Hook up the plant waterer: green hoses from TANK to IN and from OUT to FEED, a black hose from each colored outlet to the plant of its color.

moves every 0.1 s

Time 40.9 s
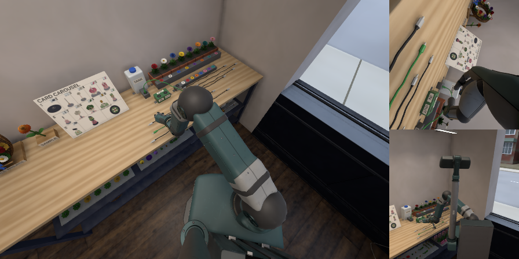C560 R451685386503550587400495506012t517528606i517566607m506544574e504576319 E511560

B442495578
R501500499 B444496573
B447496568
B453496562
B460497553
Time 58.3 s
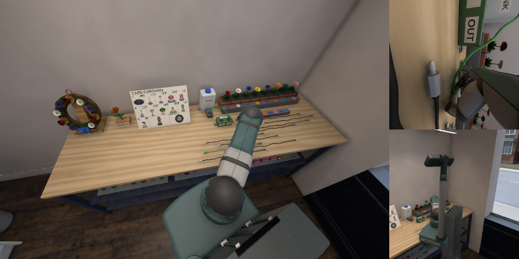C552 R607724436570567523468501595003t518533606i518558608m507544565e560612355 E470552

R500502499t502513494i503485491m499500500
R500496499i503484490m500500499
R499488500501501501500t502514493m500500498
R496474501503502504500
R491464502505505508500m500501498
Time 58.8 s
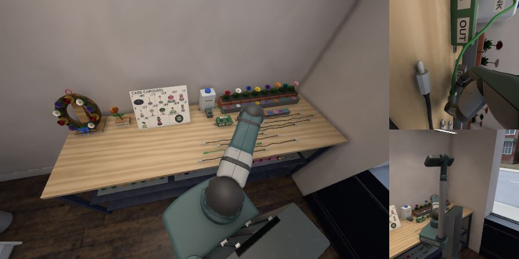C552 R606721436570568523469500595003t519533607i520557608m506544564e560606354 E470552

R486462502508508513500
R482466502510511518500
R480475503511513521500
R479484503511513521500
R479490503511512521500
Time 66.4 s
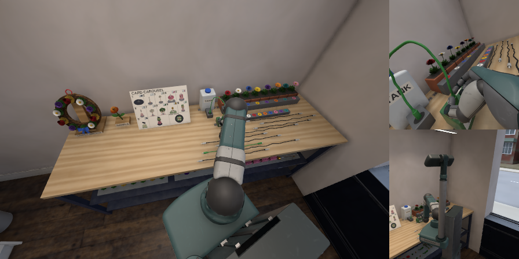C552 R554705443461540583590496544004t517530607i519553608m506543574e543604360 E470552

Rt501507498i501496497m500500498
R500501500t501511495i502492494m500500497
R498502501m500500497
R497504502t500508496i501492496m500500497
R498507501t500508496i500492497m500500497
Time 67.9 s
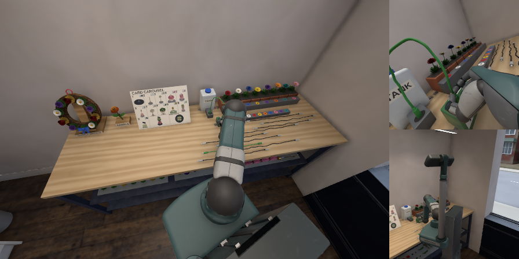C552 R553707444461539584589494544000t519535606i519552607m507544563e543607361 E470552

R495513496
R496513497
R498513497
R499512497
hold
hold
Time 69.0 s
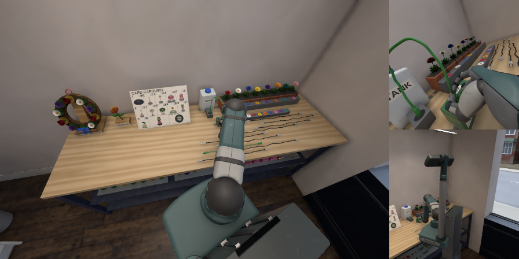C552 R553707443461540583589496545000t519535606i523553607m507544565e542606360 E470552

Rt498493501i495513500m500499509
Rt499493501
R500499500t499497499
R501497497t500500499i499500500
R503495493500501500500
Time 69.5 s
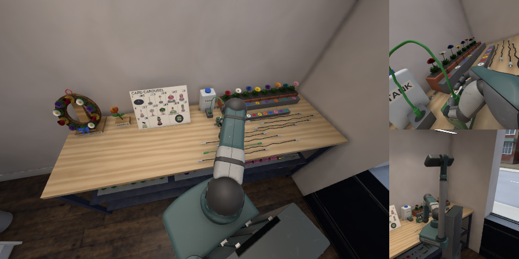C552 R553706443461540583589495544012t517528607i518566607m507543574e542605360 E470552

R505492488
R507489482500502500500
R510487472500503500500
R512486463500504500500
R512488457500505500500
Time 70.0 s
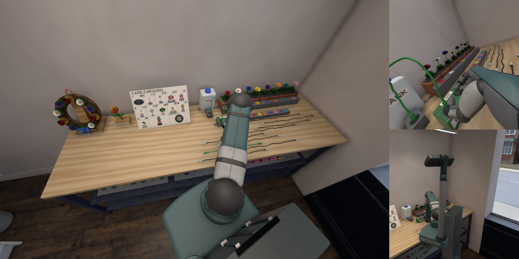C552 R558699430465540585592496540011t517529606i517565607m507543574e546596358 E470552

R512491454500505500500
R510494458500505500500
R508496467501504500500
R505499481
R501500494500501500500
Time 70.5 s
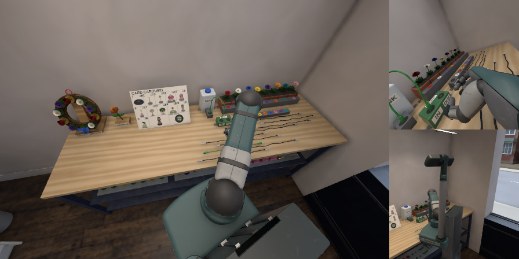C552 R563696411472540587594495533011t517529606i517565607m507543574e552591355 E470552

hold
hold
hold
hold
B498500498
B493500491
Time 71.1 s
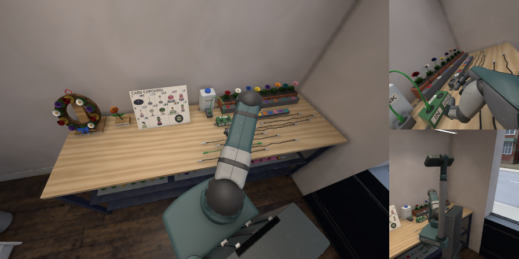C552 R563696410472540587594495533011t517529606i517565607m507543574e551591354 E470552

B485500481
R502499499 B477501470
B470501460
R501500499 B464502453
B457502446
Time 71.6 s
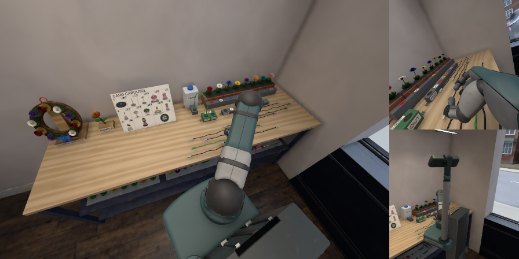C552 R564696410472540587594495533011t517529606i517565607m507543574e549591356 E470552

B452503439
R501499499 B448503433
B444504429
B441504425
B440504423
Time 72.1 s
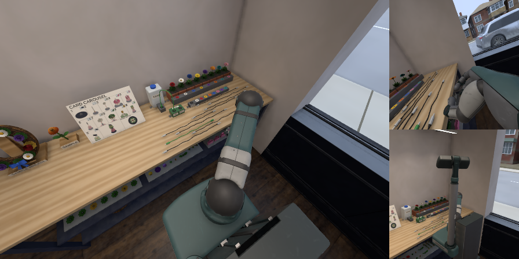C552 R564696411472540587594495533011t517529606i517565607m507543574e547591358 E470552

B439505423
B439505422
B441504425
B443504429
B446504431
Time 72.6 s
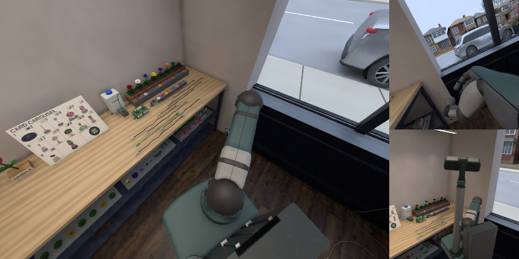C552 R564696411472540587594495533011t517529606i517565607m507543574e552591354 E470552

B450504437
B456503444
B462502453
B468502460
R499500500 B475502468
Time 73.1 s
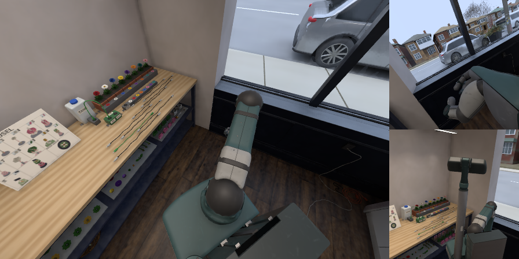C552 R564696411472540587594495533011t517529606i517565607m507543574e550591356 E470552

B482501478
B490501489
R498501501 B498501494
R499501501 B508501489
B517501477
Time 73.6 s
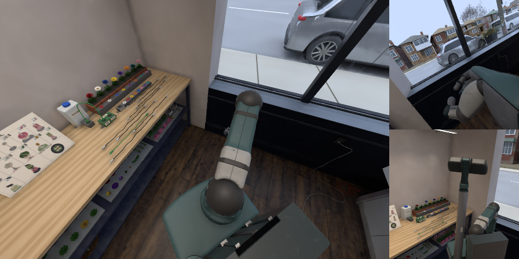C552 R563696411472539587594495533011t517529606i517565607m507543574e551591355 E470552

B526500462
R501500501 B535499449
B543498441
R500501501 B550497434
B556496427
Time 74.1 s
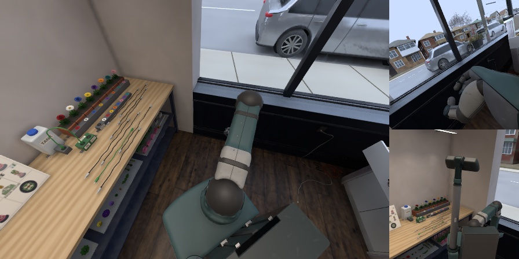C552 R564696411472540587594495533011t517529606i517565607m507543574e551591353 E470552

B560495422
R501500501 B562495420
B564495420
R501500500 B564494421
B562494423
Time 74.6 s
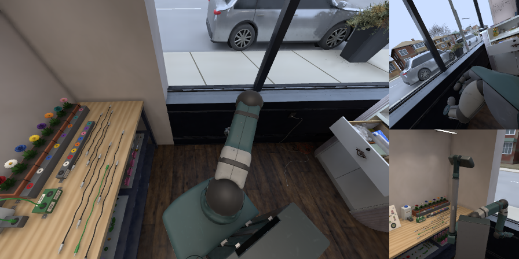C552 R564696411472540587594495532011t517529606i517565607m507543574e551591352 E470552

B558495430
B554496437
R500500499 B548496444
B540497453
B532497464
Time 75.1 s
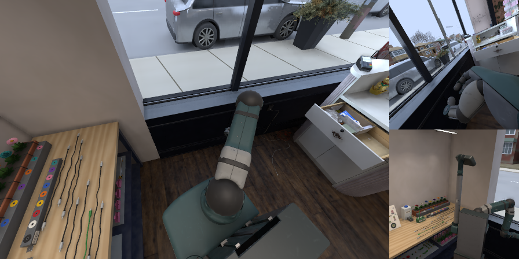C552 R564696410472540587594495532011t517529606i517565607m507543574e552591353 E470552

R500499499 B523498475
B514498487
R499499500 B505498498
R500499499 B504498506
B509499514
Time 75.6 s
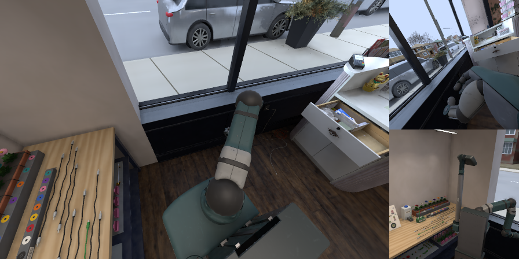C552 R563696411472539587594495533011t517529606i517565607m507543574e552591355 E470552

B515499524
R498501502 B521499537
R499500500500500500500 B527500548
R499500500 B532500559
B535501567
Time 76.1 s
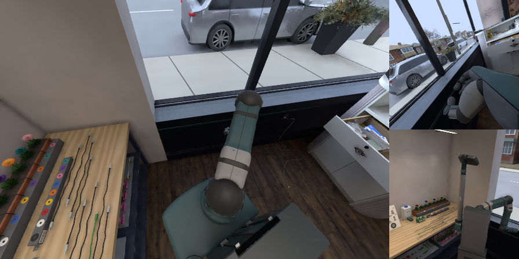C552 R563696411471540587594496533011t517529606i517565607m507543574e554591352 E470552

B539502575
R499500500 B543503580
B546503583
B548504586
R499499500500500500500 B549505588
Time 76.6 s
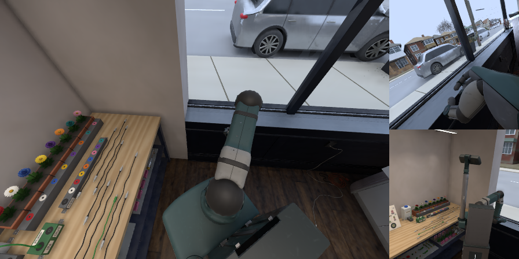C552 R563696411471540587594496533011t517529606i517565607m507543574e555591351 E470552

R499499499 B549505587
B548505584
B548505581
B546505577
B544505571
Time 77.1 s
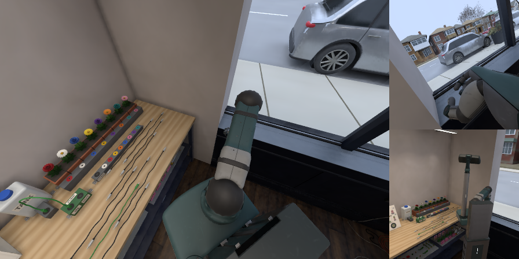C552 R563696411471540587594496533011t517529606i517565607m507543574e555591351 E470552

B540504565
B536504557
R501500500 B532503549
B527503540
B522502532
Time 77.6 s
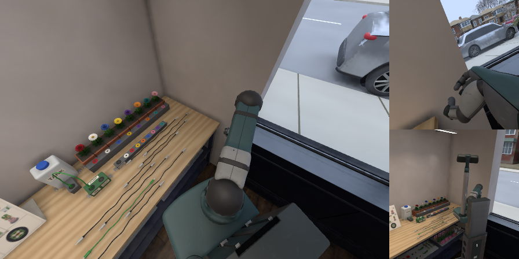C552 R563696411471540587594496533011t517529606i517565607m507543574e553591353 E470552

R501499499 B516502523
B510502514
R501499499500500500500 B504502507
hold
hold
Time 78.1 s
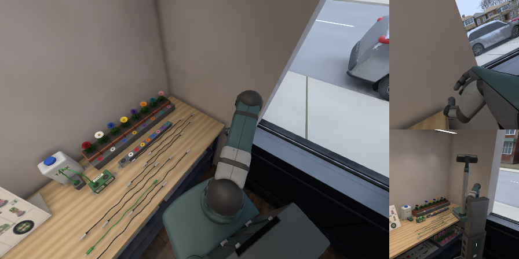C552 R563696411472540587594495533011t517529606i517565607m507543574e552591354 E470552

hold
hold
hold
hold
hold
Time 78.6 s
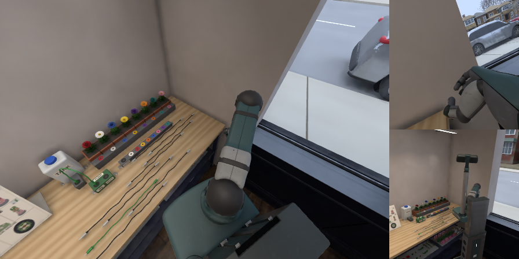C552 R563696411472540587594495533011t517529606i517565607m507543574e552591354 E470552

B500500500 E507501
E529504
E562509
E593513
E612516
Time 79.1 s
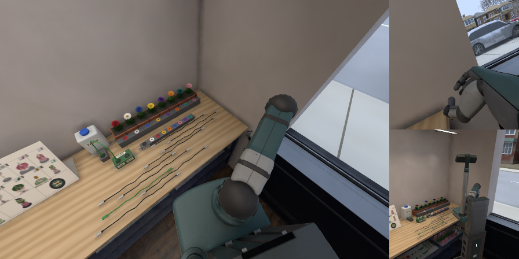C554 R610695387497540592600495506011t517529606i517565607m507543574e584590336 E486554

E613516
E596513
E563509
hold
hold
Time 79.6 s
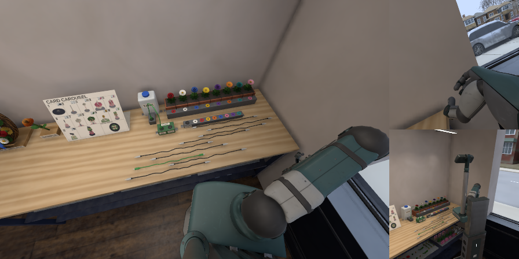C557 R663694332533540586594495466011t517529606i517565607m507543574e618589295 E509557

hold
hold
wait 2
R489500501497498500500
R477500502494496500500
R464500504491493500500
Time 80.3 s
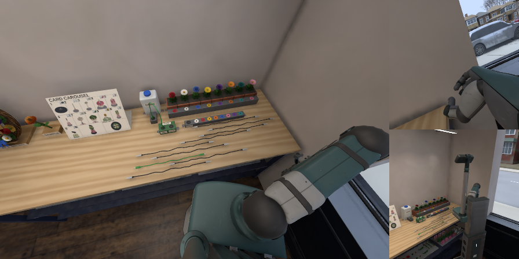C557 R659694331531543585595494468011t517529606i517565607m507543574e617588296 E510557

R453501506489490500500
R446501507487487499500
R443501508486486498500
R442501509486484499500
R442500509486483498500
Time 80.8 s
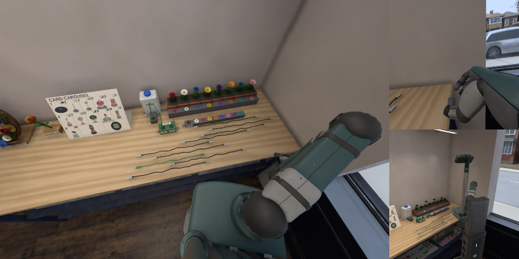C557 R630695333513563576599487494011t517528606i517565607m507543574e609582305 E510557

R442500509487482497500
R442500509487481497500
R443500512487479497500
R445500515488478497500
R448500520488478496500
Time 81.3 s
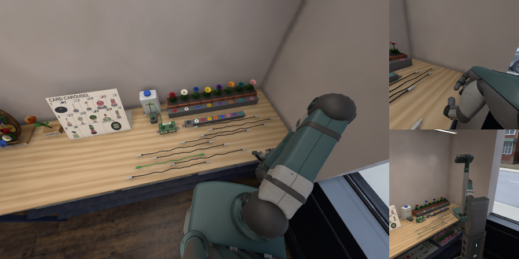C557 R599696338492580559593484533011t517528606i517565607m507543574e593576316 E510557

R451500524489477496500
R450500524490477495500
R449499521490476495500
R447499517491476495500
R446499513492476495500
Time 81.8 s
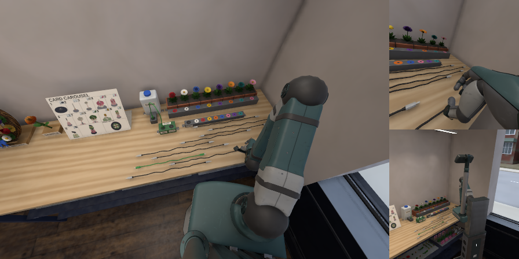C557 R572696347480591536568486572011t517528606i517565607m507543574e571567322 E510557

R446500509492476494500
R445500505493476494500
R445503498493476494500
R446508492493476494500
R448514489494476493500
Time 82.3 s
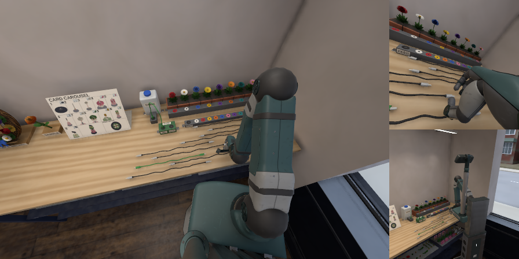C557 R544698347481597513528492596011t517528606i517565607m507543574e549563323 E510557

R451521489494477493500
R455527495495479494500
R460529502496482495500
R469524503497486496500
R479517502498491498500
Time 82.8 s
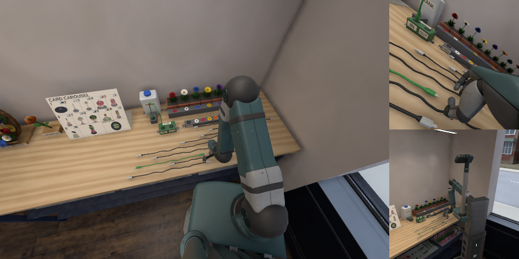C557 R523712344490600500491500600011t517528606i517565607m507543574e532572327 E510557

R489509500500496499500
hold
R499500500500500500500
hold
hold
R493504500500498500500
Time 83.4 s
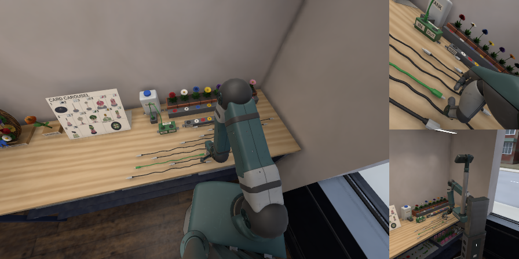C557 R520714344491600499487500599011t517528606i517565607m507543574e529574328 E510557

R486509499500496500500
R482513498500495500500
R483515498500496501500
R488514499500497501500
R493512499t500505500i500496500
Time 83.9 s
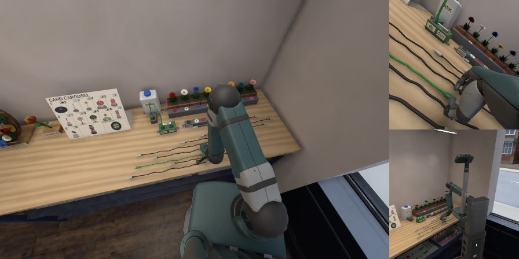C557 R512721344491600498480500598011t517528606i517565607m507543574e522581329 E510557

R497509499
R499507499i500495500
Ri500495500
R500502500i500495500
R500502499t500502500i500495500
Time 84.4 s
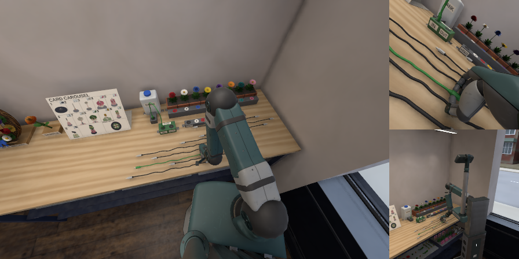C557 R511724343491600498479500598003t517533606i518559608m507543574e521585330 E510557

Rt500500499i500498499
Rt501502499i501498499m500500497
R501502498
Ri500497499m500500497
R501501498501498499500m500500497
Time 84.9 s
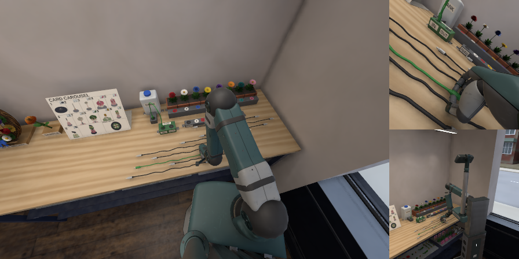C557 R511724343490600498479500598002t517534606i519558608m507543571e521585330 E510557

R501501498505491495500
R500501499509484491500
R500501499511482489500
R500502499511481488500
R500502500511481487500
